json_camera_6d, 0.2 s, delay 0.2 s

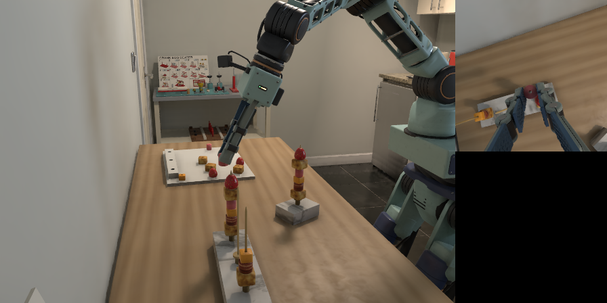R -1 0 812, -41 88 24, -10 -31 95, 20. Base. Camera 504, -1 -95 -31
{"arm": {"position": [-0.001, 0.000, 0.812], "rotation": [-0.908, -0.362, -0.213, -0.099, -0.309, 0.946], "gripper": 0.020}, "base": [0.000, 0.000, 0.000]}

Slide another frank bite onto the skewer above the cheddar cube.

{"arm": {"position": [0.027, 0.028, 0.705], "rotation": [-0.904, -0.357, -0.233, -0.122, -0.307, 0.944], "gripper": 0.017}, "base": [0.000, 0.000, 0.000]}
